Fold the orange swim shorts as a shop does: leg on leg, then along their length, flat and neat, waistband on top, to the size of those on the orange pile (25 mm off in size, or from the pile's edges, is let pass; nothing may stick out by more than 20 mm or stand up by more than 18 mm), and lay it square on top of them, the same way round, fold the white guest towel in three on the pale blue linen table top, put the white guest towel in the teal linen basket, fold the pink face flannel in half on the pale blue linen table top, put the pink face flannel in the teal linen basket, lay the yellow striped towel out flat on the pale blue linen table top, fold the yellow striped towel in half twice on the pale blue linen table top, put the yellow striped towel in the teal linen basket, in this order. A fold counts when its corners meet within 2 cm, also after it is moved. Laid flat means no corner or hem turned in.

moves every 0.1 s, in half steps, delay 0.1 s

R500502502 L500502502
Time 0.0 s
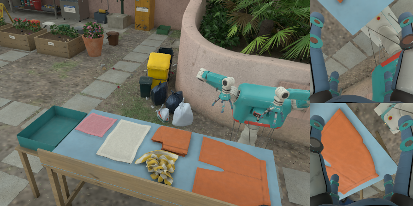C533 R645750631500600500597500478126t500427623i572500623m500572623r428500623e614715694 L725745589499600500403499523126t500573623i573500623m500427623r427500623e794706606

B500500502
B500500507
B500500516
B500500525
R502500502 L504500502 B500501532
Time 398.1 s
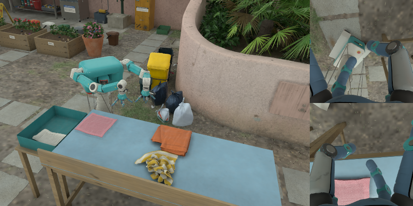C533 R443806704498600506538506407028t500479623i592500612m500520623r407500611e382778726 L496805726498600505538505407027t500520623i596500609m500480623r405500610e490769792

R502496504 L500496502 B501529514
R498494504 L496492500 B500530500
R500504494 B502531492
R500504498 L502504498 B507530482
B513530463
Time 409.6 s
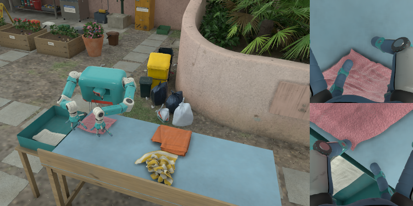C533 R355819636503600506466507406046t500471623i596500608m500530623r404500608e319789697 L412819618502600506467506406045t500529623i596500608m500471623r410500614e460776674

R524460515490488498500e528458491 L465466533
R524466515e528460491 L467474533
Lr497500497
Lr497500497
R524480515 Lr497500497
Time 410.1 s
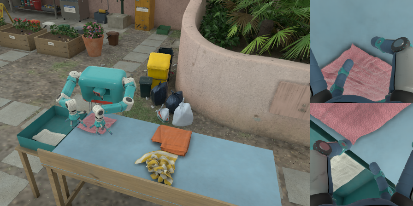C533 R355814635502600506467506406045t500471623i596500608m500529623r404500608e318785696 L412814618502600506467506406044t500529623i596500608m500471623r407500611e460773674

hold
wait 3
R525480517
L467488533
R525480517
hold
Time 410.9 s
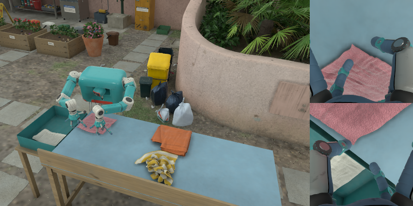C533 R355814635502600506467506406045t500471623i596500608m500529623r404500608e318785696 L412814618502600506467507406044t500529623i596500608m500471623r407500611e460773674

hold
B499500500
B491500500
R525478517 B476500499
B461500499
L477486541 B452500499
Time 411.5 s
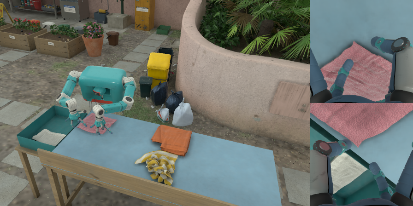C533 R354814640503600506467507406045t500471623i596500608m500529623r404500608e319785701 L411814622503600507467507406044t500529623i596500608m500471623r407500611e460773679

R544482513 B452500499
R518494507496494498500 L463490535492524504500 B459500497
R482510497500498496500 L441498522 B471500496
R469536463510506498500 L483526467506498498500 B487500497
R481554459516510501500e524500499 L534550441512482498500r498500498
